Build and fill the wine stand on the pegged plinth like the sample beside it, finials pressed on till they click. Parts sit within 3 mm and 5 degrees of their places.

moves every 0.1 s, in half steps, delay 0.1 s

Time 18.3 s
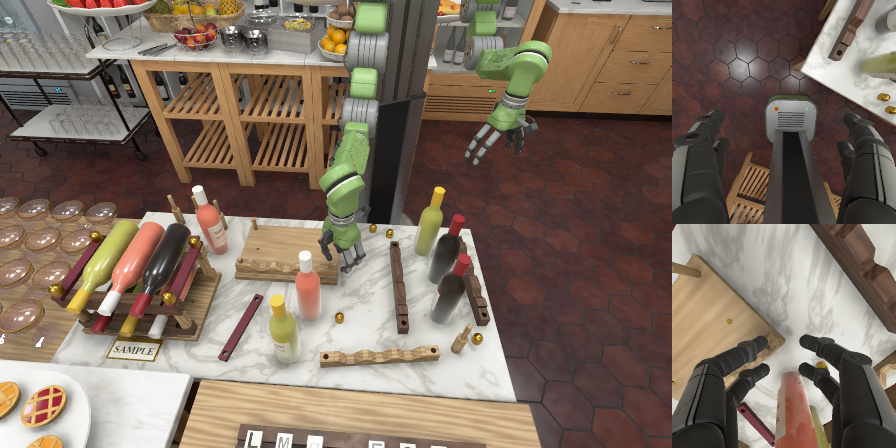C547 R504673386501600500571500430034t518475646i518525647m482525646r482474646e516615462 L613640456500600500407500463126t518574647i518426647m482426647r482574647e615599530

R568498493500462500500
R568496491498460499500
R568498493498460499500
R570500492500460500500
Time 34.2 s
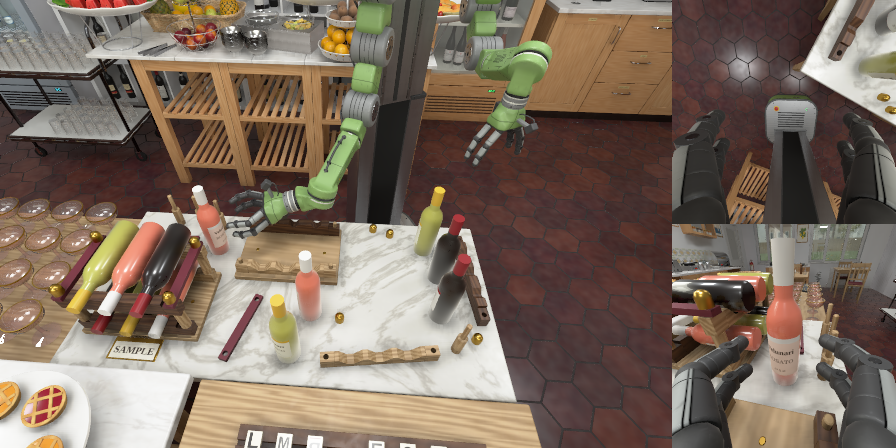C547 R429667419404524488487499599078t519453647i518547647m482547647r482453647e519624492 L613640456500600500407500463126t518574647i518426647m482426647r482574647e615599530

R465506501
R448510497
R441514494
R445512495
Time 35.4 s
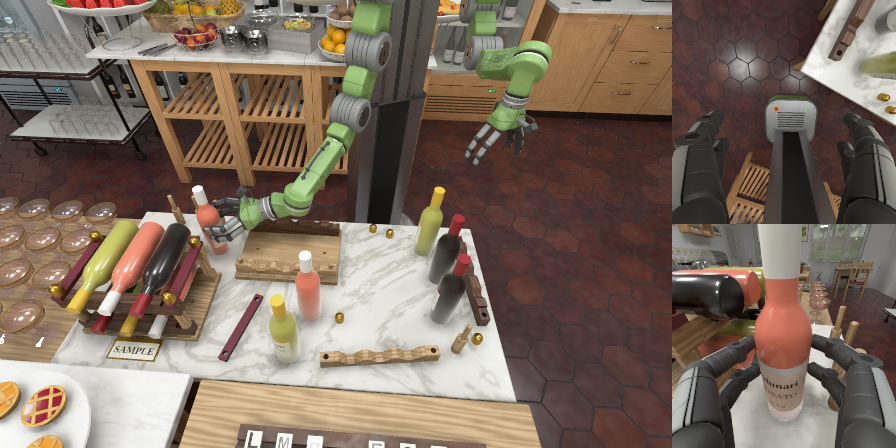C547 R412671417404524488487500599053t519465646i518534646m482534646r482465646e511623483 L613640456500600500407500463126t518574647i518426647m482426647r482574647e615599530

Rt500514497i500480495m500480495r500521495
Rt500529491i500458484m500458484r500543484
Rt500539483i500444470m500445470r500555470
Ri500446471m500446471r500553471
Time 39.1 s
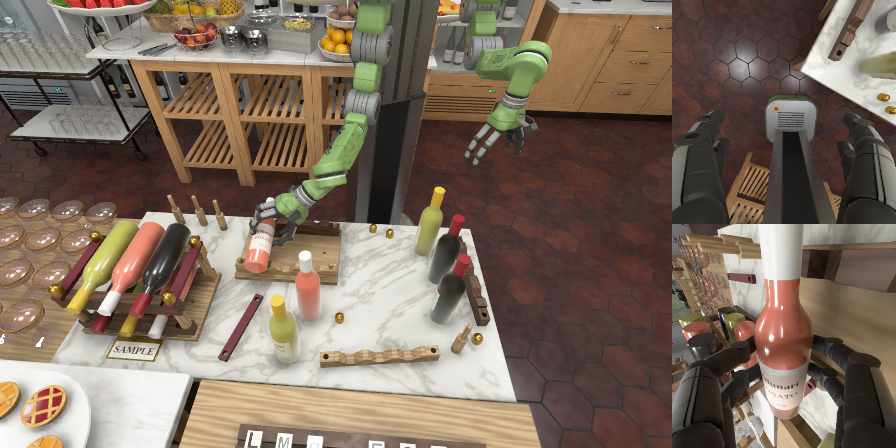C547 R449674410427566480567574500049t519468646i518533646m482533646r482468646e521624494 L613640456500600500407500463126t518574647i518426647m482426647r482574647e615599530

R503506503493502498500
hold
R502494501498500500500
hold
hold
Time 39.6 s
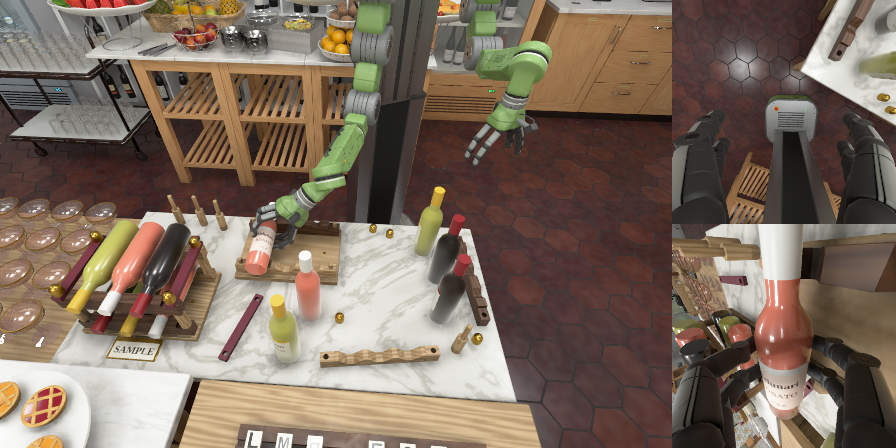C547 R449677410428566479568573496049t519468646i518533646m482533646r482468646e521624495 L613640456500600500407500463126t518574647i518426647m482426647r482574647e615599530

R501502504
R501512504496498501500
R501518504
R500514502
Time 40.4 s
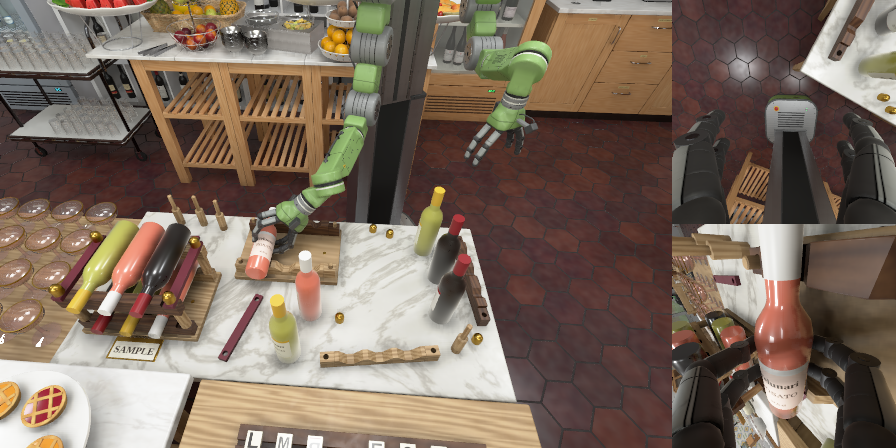C547 R449682409428566478568573496049t519468646i518533646m482533646r482468646e520625495 L613640456500600500407500463126t518574647i518426647m482426647r482574647e615599530

R501504504
hold
hold
R499502504t500520495i500469490m500469490r500530491
R499498504t500501500i500499500m500499500r500501500
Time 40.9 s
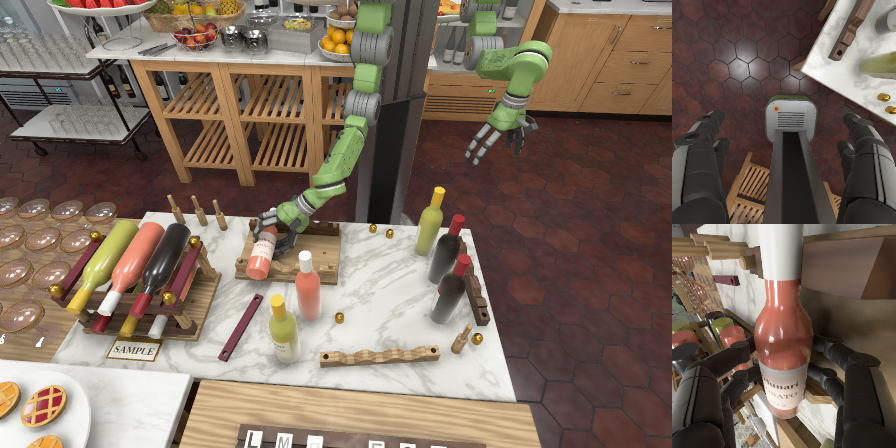C547 R449682409428566478568573495049t519468646i518533646m482533646r482467646e520625494 L613640456500600500407500463126t518574647i518426647m482426647r482574647e615599530

Rt500499500i500501500m500501500r500499500
R499498502t500499500i500501500m500501500r500499500
Rt500498500i500501500m500501500r500499500
Rt500498500i500501500m500501500r500498500
Rt500496500i500502500m500503500r500496500
Rt500498500i500502500r500497500
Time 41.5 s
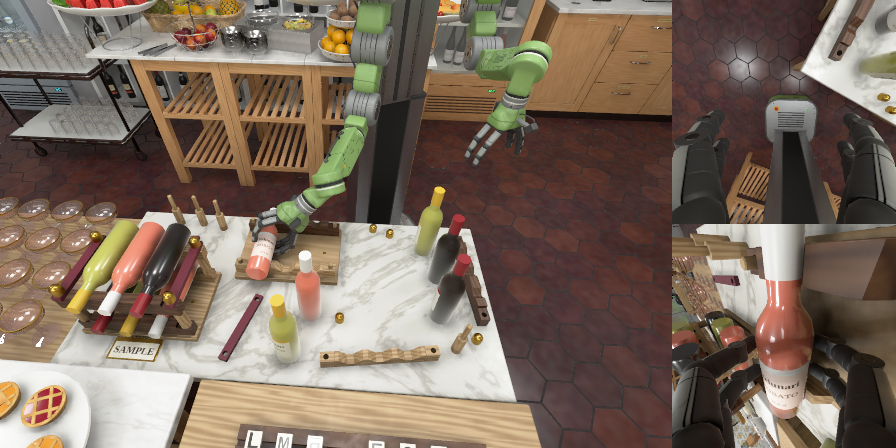C547 R449682410428566478568573495056t519465646i518537646m482536646r482465646e520625495 L613640456500600500407500463126t518574647i518426647m482426647r482574647e615599530

R503496503 L504498501
R512488505t500499500r500498500 L521496495496498499500
R523478509 L546494484493498498500
R536464511 L572490474486496495500
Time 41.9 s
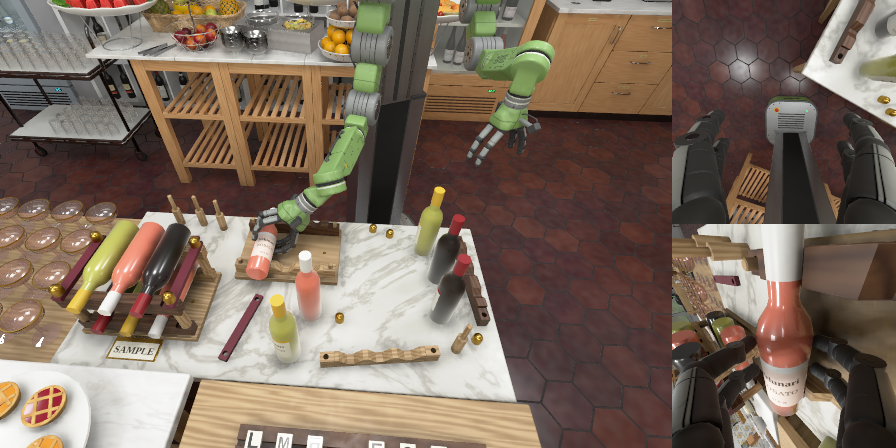C547 R451681410428566477568573495061t519462646i518538646m482539646r482462646e521625495 L616640455500600499407500463126t518574647i518426647m482426647r482574647e615599530

R545454513500498502500t499497500i500503500m500503500r500497500 L589488467483494492500
R547434513505494505500t499492500i500508500m500508500r500492500 L598486465479492491500
R540416512511490510500t500492500 L600486464479494489500
R527400508514486515500t500494500 L600486462477494489500
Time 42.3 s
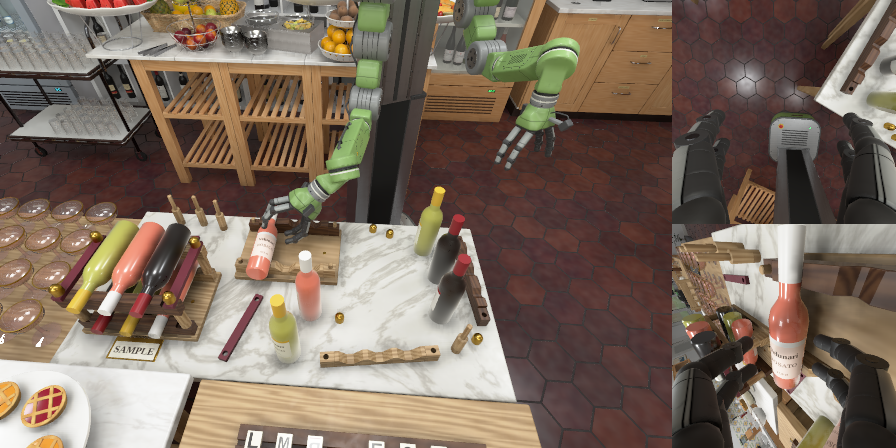C547 R459670412427565477567575499070t518457646i518543646m482543646r482457646e523624501 L634637447505599487409500459126t518574647i518426647m482426647r482574647e617600527

R514394505517482518500t500498500 L598486463477492489500
R509390502519480520500t500499500 L598486463477492489500
R513390503520480522500t500500501 L596488463479492489500
R531398507520480522500 L584488466481494490500
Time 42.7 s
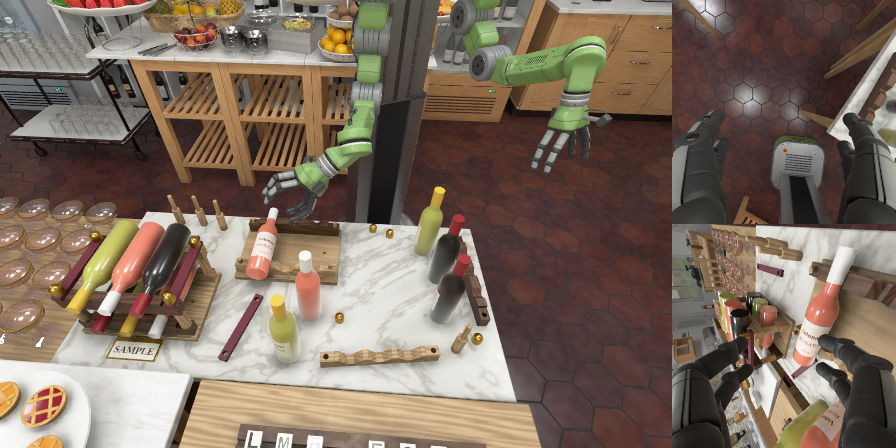C547 R463648413423558474556581517077t518453646i518546646m482546646r482453646e524622504 L654635439513595473411499455126t518574647i518426647m482426647r482574647e620603523

R550410510520478524500 L570490474486496493500
R573432512522478523500 L551492481490498494500
R588454515522478523500i500501501 L534494489493498496500
R597478517522478523500 L517496496
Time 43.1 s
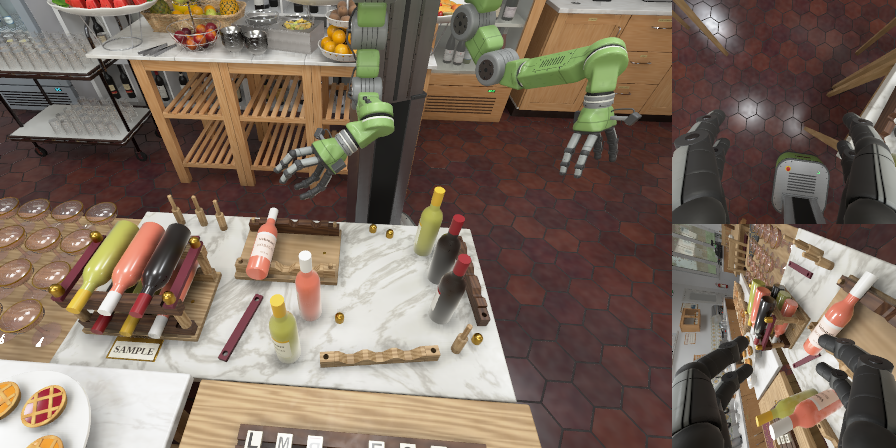C547 R474631415418550470538585537077t518453647i518546646m482546646r482453646e523620508 L668633433518592465412499452126t518574647i518426647m482426647r482574647e625605519

R597492517520478524500
R597500517520478522500 L498498500
R597502515522476521500
R597504515522476523500
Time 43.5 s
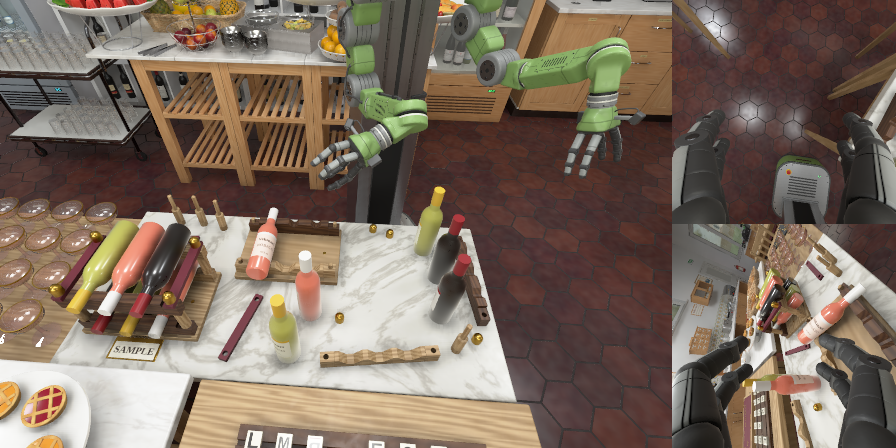C547 R495629418417541463517583553078t518453647i518547647m482546646r482453646e520618511 L669633433518592464412499452126t518574647i518426647m482426647r482574647e625605519

R597502515522478523500
R597502515522478521500
R597502515522476521500
R595502515522476521500
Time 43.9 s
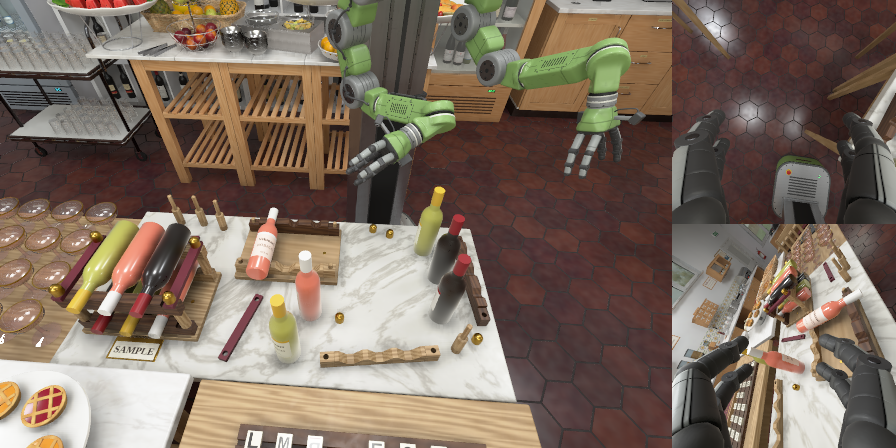C547 R514629420417534455494574567078t518453647i518547647m482546646r482453646e518617509 L669633433518592464412499452126t518574647i518426647m482426647r482574647e625605519

R595502517522478523500
R597502517522478523500
R597500517522476521500
R597500515522476521500
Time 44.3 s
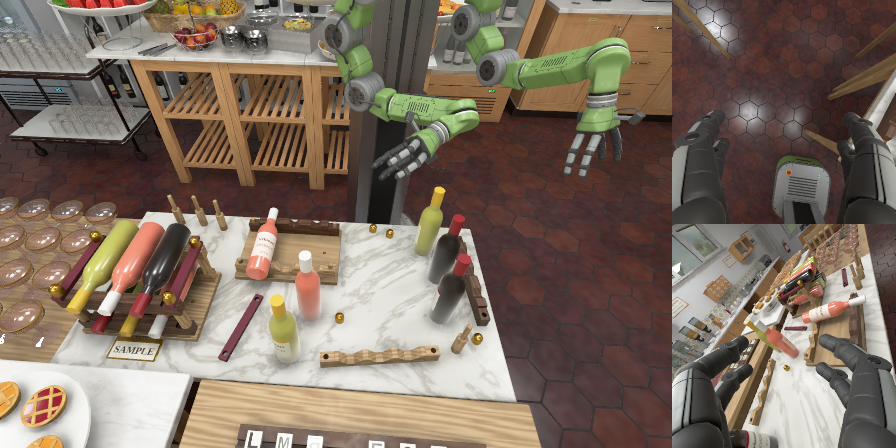C547 R534629423420528447471560574078t518453647i518547647m482546646r482453646e522616503 L669633433518592464412499452126t518574647i518426647m482426647r482574647e625605519

R599500516522478521500
R601504516522478523500
R601508516522476523500
R599522516522476521500
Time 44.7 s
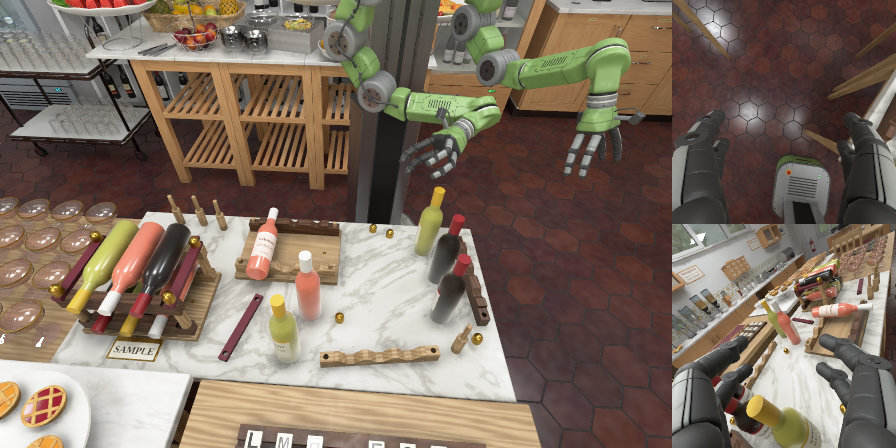C547 R555629426425524438451543576078t518453647i518547647m482546646r482453646e530614498 L669633433518592464412499452126t518574647i518426647m482426647r482574647e625605519

R595540517522476521500
R578566515522478521500
R559586512520478522500
R533602508519478520500
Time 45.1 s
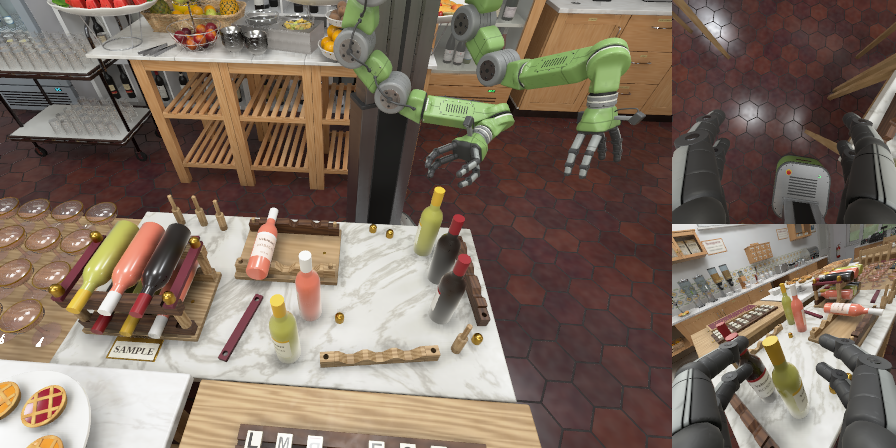C547 R573639429432523431434522572078t518453647i518547647m482546646r482453646e542614496 L669633433518592464412499452126t518574647i518426647m482426647r482574647e625605519

R514606505519478518500
R503598503518482514500
R499582502515486511500
R496560501510490508500
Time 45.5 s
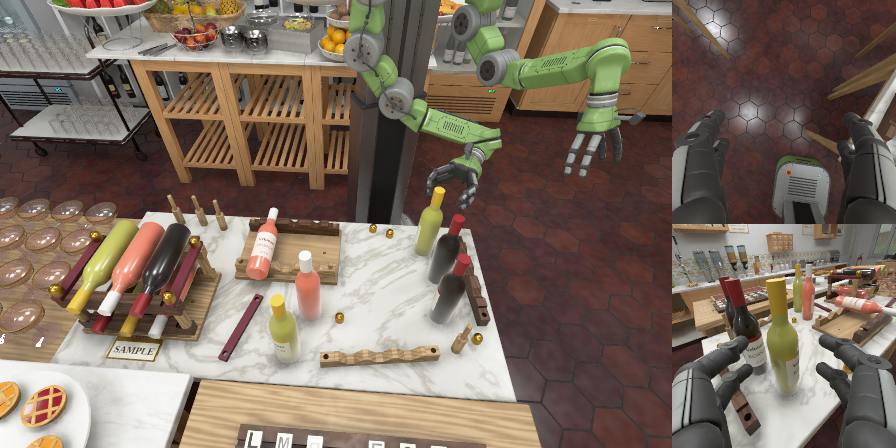C547 R577659430438523425424505564078t518453647i518547647m482546646r482453646e545618496 L669633433518592464412499452126t518574647i518426647m482426647r482574647e625605519

R496540501507492504500
R499520502
R499506502
R498500500
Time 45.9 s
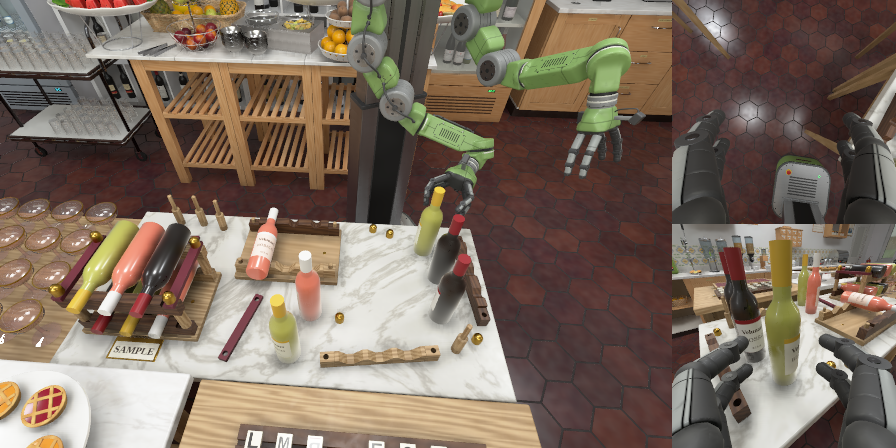C547 R577667430441524423421500561078t518453647i518547647m482546646r482453646e546620496 L669633433518592464412499452126t518574647i518426647m482426647r482574647e625605519

hold
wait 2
R496500501
L497496503
hold
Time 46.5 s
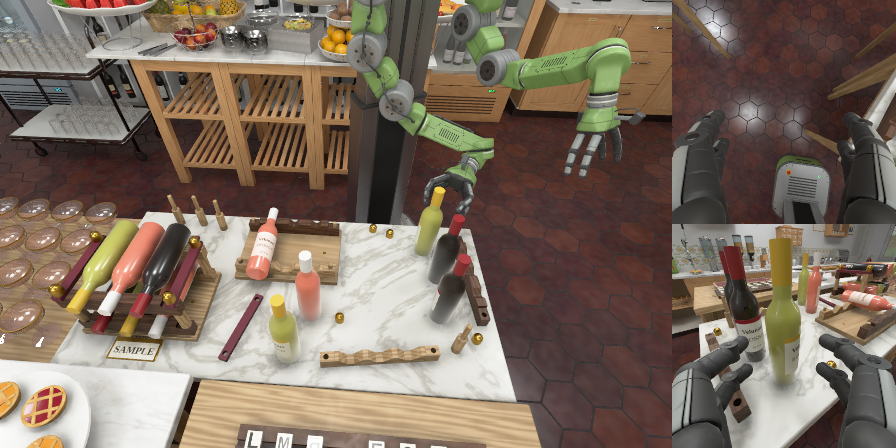C547 R576667429441525423421500561078t518453647i518547647m482546646r482453646e545620496 L669633433518592464412499452126t518574647i518426647m482426647r482574647e625605519

hold
hold
R488502486
R477506473
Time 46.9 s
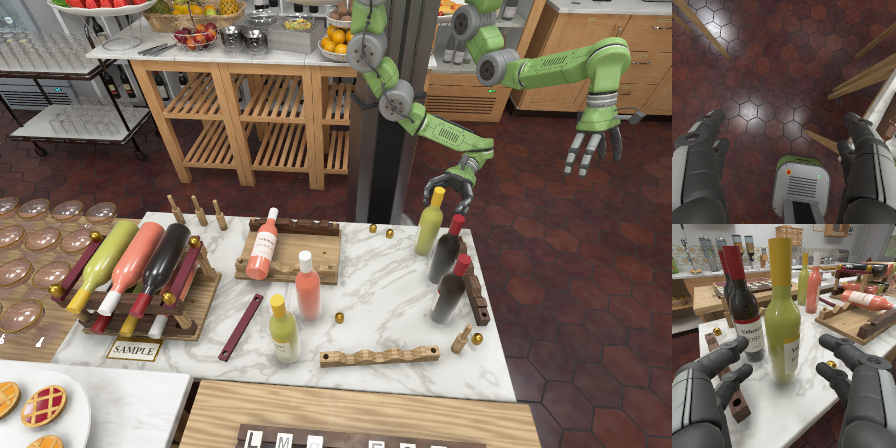C547 R576667429441525423421500561078t518453647i518547647m482546646r482453646e545620496 L669633433518592464412499452126t518574647i518426647m482426647r482574647e625605519

R464512457
R461514452498500500500
R462514456
R471510466t500502500i500498500m500497501r500503501
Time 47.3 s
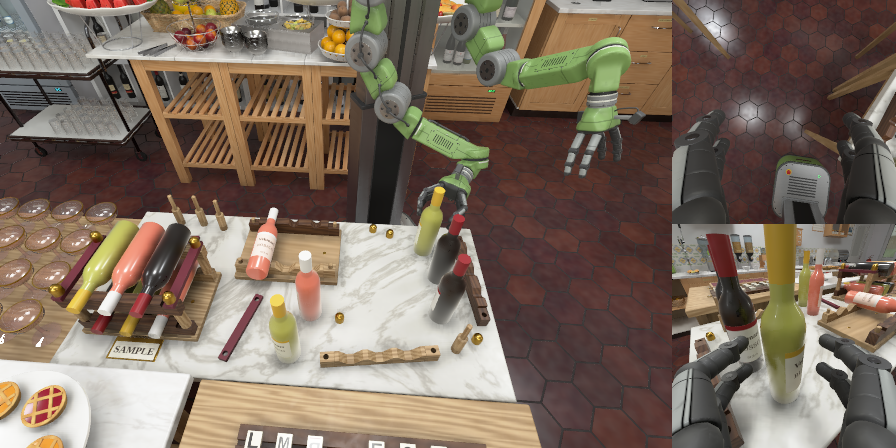C547 R570669420440524423421500561078t518453647i518547647m482546646r482453646e543621495 L669633433518592464412499452126t518574647i518426647m482426647r482574647e625605519

R480506478t500505500i500496500m500494501r500505501
R489502488i500496500m500495500r500505500
R493502496t500504500i500496500m500495500r500504500
Rt500504500i500495500r500503500
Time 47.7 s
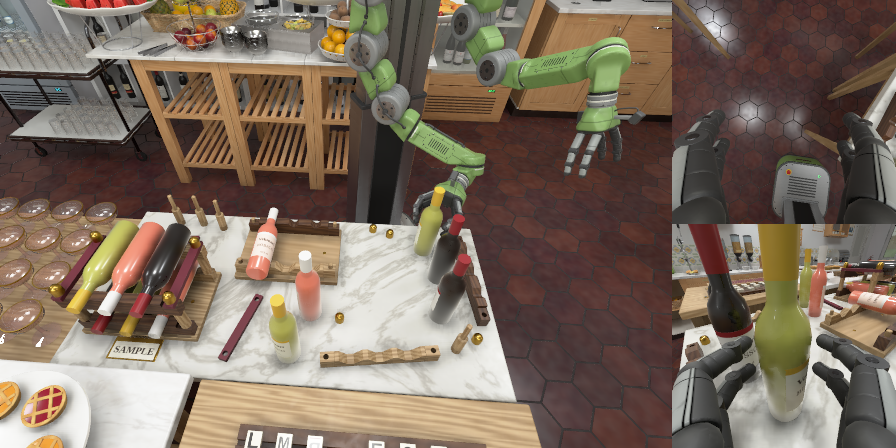C547 R566671416441524423421500561071t518457647i518544647m482542647r482458647e541622494 L669633433518592464412499452126t518574647i518426647m482426647r482574647e625605519

Rt500504499i500493499m500493499r500507499
Rt500515497i500479496m500479496r500522496
Rt500504500i500497500m500496500r500504500
Rt500500501i500501501m500501501r500499501
